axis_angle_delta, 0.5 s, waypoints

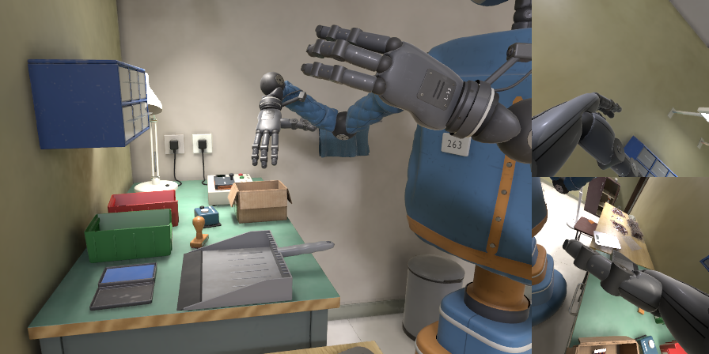R 317 -468 206, -12 -2 -99, 67 73 -9, 88, tips 123 28 45, 32 130 110, 6 136 115, -20 131 109. L 495 33 425, 18 -98 11, -90 -21 -38, 96, tips 17 13 122, 29 -106 124, 6 -107 125, -18 -107 121. Camera 823 418 394, -46 -86 -23, -88 47 0

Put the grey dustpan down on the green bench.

done
